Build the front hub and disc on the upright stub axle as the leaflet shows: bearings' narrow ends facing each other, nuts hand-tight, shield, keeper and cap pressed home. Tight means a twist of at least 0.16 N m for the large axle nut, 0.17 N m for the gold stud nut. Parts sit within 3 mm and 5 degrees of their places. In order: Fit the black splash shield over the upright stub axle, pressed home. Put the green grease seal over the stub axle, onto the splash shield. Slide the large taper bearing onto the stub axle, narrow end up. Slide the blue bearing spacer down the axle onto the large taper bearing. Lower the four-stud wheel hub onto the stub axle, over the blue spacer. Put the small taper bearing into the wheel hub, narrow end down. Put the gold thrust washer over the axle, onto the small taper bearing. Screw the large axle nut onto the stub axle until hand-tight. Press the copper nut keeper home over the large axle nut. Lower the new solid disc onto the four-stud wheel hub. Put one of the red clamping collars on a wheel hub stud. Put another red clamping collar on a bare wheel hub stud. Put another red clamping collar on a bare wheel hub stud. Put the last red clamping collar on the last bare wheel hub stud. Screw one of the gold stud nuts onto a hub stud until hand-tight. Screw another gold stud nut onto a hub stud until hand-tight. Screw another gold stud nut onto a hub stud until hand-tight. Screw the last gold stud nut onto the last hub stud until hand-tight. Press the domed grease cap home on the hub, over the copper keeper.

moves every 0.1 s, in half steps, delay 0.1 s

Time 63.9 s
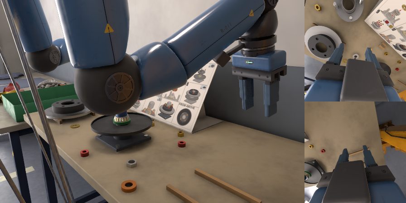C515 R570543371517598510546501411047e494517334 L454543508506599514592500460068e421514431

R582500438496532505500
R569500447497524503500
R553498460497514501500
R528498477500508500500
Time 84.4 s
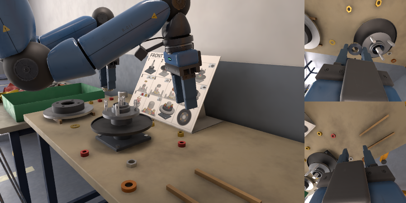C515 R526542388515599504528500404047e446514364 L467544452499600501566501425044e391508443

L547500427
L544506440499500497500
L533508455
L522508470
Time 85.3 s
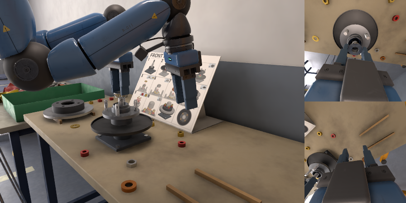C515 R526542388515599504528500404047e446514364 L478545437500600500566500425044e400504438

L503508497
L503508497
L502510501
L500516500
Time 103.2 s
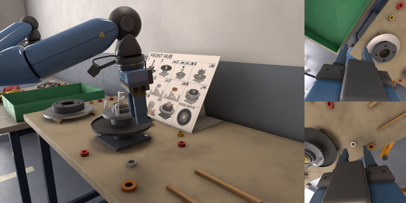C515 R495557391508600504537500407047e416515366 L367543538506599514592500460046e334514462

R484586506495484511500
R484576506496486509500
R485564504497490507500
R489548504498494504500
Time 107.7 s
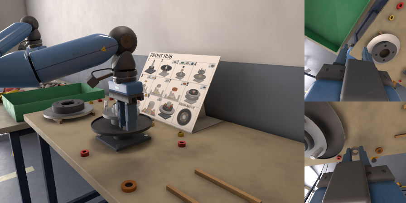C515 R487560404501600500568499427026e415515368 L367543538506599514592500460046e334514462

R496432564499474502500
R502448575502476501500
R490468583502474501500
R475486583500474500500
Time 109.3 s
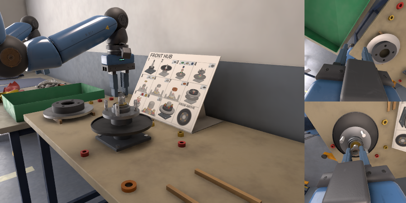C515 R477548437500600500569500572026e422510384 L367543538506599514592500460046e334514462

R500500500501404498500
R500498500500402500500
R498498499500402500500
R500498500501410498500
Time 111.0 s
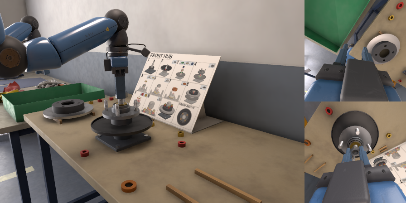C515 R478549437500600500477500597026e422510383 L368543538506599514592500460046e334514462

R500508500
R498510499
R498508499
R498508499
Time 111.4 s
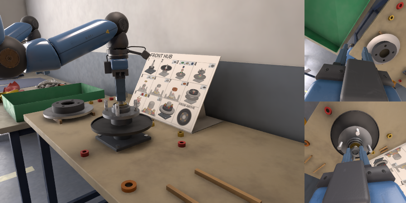C515 R478551437501600500477500597026e421511383 L368543538506599514592500460046e334514462

R499508497
R499506497
R498504499
R499502497
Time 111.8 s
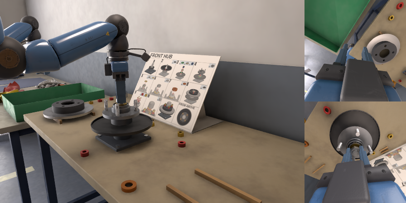C515 R478553437501600500477500597026e421511383 L368543538506599514592500460046e334514462

hold
hold
hold
R499502497499544502500
R499502497499588502500
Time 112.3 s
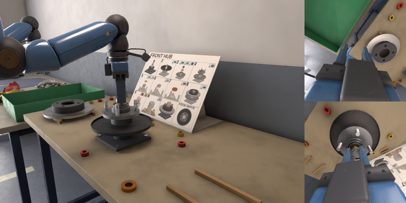C515 R478553437501600500481500598026e421511383 L367543538506599514592500460046e334514462

R499502497500602500500
R498502499499602502500
R498502499501604503500
R498502499502604501500
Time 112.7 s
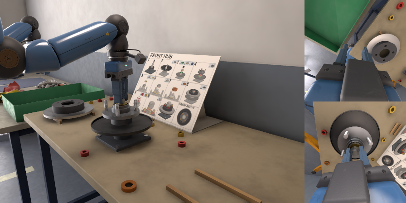C515 R478553437501600500555500584026e421511383 L368543538506599514592500460046e334514462

R498502499501604503500
R498502499501604503500
R500502500502604501500
R500502500502604501500
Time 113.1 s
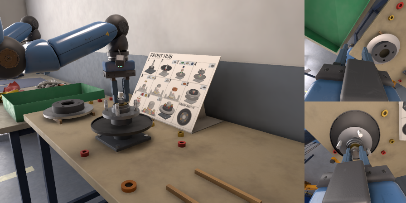C515 R478553437501600500598499520026e421511383 L368543538506599514592500460046e334514462

R500502500502602501500
R500502500502602501500
R500502500502604501500
R501502498502604501500
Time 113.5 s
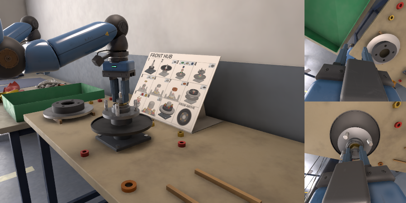C515 R478553437501600500588499453026e421511383 L367543538506599514592500460046e334514462

R501502498502604501500
R501500498502604501500
R501500498502604501500
R501500498502604501500
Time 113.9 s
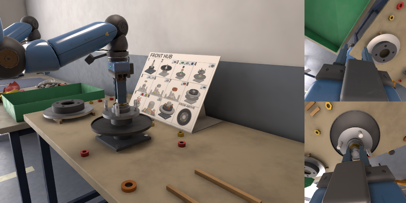C515 R478553437501600499529499404026e421511383 L367543538506599514592500460046e334514462

R501500498502602501500
R501500498502604501500
R501500498502604501500
R501500498502602501500
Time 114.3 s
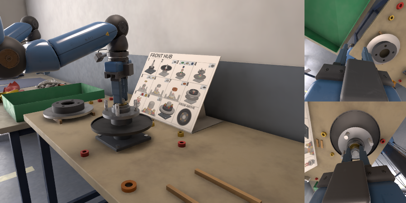C515 R478553437501600499452500412026e421511383 L367543538506599514592500460046e334514462

R501500498502604501500
R501500498502604501500
R501500498502604501500
R499500497502604501500
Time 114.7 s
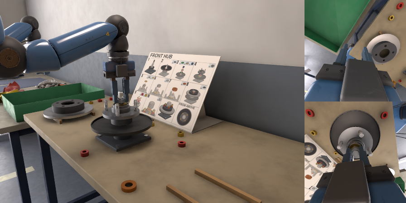C515 R478553437500600499402500481026e421511383 L368543538506599514592500460046e334514462

R499500497502602501500
R499500497502596501510
R499500497502560501500
hold
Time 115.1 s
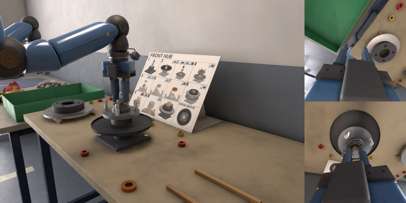C515 R478553437500600500411500546026e421511383 L368543538506599514592500460046e334514462

hold
R499500497500500500500
hold
hold
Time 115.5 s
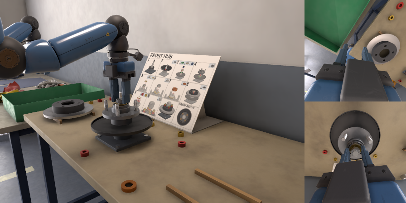C515 R478553437500600499416501554036e421511383 L368543538506599514592500460046e334514462

R500498500502500501500
hold
R500500500
hold
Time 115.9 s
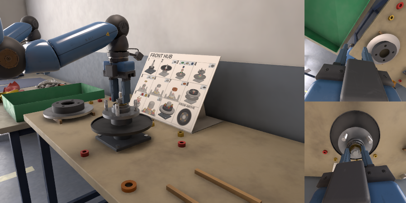C515 R478553437500600500416500554036e421511383 L368543538506599514592500460046e334514462

R500500500
R500502500
R501506503500492500500
R499504502500456500500
R500500500501416498500
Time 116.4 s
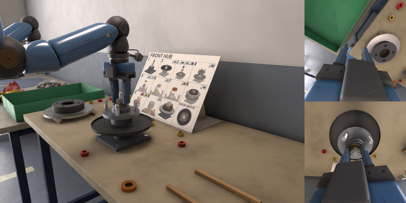C515 R478554437500600500409500541036e421511383 L368543538506599514592500460046e334514462

R500500500501398498500
R500500500500396500500
R500498500500394500500
R501498498501394498500
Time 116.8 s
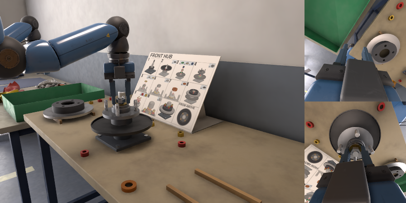C515 R478554437500600500407500464036e421511383 L368543538506599514592500460046e334514462

R501500498501396498500
R498500499500396500500
R498500499500394500500
R500500500500394500500
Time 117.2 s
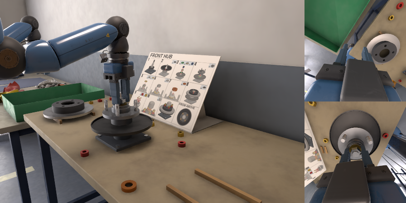C515 R478554437500600500462500408036e421511383 L368543538506599514592500460046e334514462

R500500500501396498500
R500498500501396498500
R500498500498394499500
R500500500498394499500
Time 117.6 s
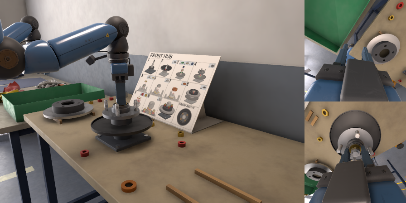C515 R478554437501600500530500405036e421511383 L368543538506599514592500460046e334514462

R500500500500396500500
R500500500500396500500
R500498500501394498500
R500500500501394498500
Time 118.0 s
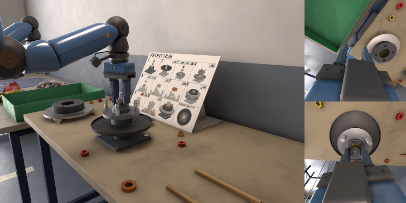C515 R478554437501600500590499456036e421511383 L368543538506599514592500460046e334514462

R498500499500396500500
R498500499500396500500
R500498500500394500500
R500498500500394500500
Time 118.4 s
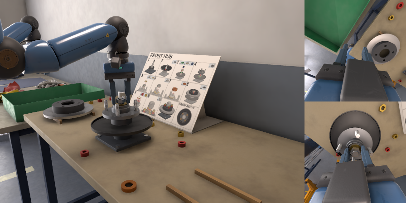C515 R478554437500600500590500544036e421511383 L368543538506599514592500460046e334514462

R500500500501396498500
R500500500501396498500
R500500500501394498500
R500500500500402500500
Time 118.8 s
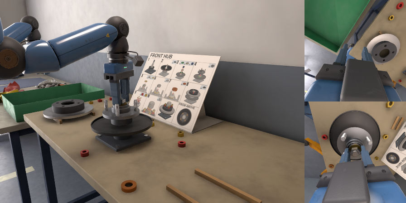C515 R478554437500600501531499595036e421511383 L368543538506599514592500460046e334514462

R499500497500440500500
R500498500500478500500
hold
R500500500500500500464
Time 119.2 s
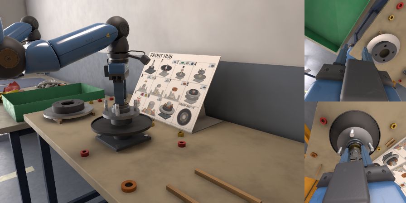C515 R478554437500600500504500600036e421511383 L368543538506599514592500460046e334514462

hold
hold
hold
hold
hold
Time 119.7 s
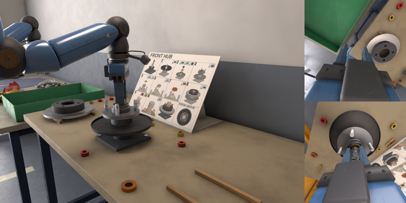C515 R478554437500600500504500600026e421511383 L368543538506599514592500460046e334514462

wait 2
R500498500500546500500
R500498500500590500500
R500498500500604500500
R500498500500604500500
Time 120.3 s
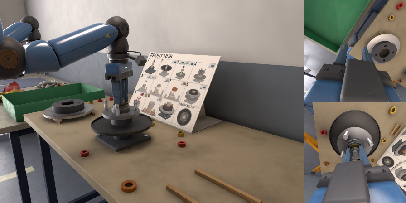C515 R478554437500600500555500584026e421511383 L368543538506599514592500460046e334514462

R500498500500604500500
R500498500500606500500
R500498500499606502500
R500498500499606502500
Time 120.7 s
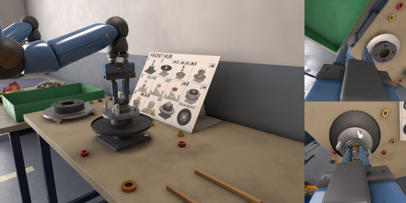C515 R478554437501600500596499528026e421511383 L368543538506599514592500460046e334514462

R500498500499606502500
R500498500499606502500
R500498500501606503500
R500498500501606503500
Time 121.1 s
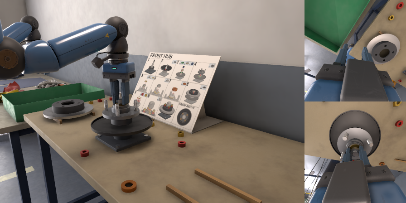C515 R478554437501600500587499450026e421511383 L368543538506599514592500460046e334514462

R500498500501604503500
R500498500501606503500
R500498500501606503500
R500498500502604501500
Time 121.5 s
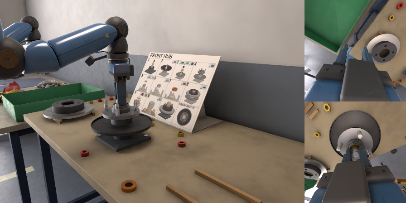C515 R478554437501600499524499403026e421511383 L367543538506599514592500460046e334514462

R500498500502604501500
R500498500502606501500
R500498500502606501500
R500496500502606501500
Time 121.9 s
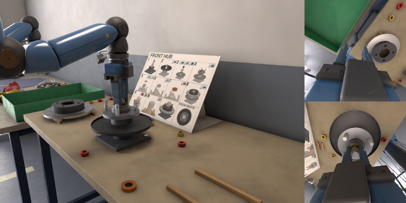C515 R478554437501600499447500415026e421511383 L368543538506599514592500460046e334514462

R500496500502606501500
R500496500502606501500
R500496500502604501500
R500496500502604501500
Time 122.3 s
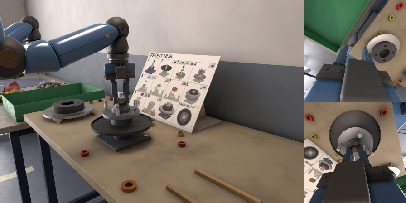C515 R478554437500600499401500489026e421511383 L368543538506599514592500460046e334514462

R500496500502606501500
R500496500502598501510
R500496500502560501500
R500496500502522501500
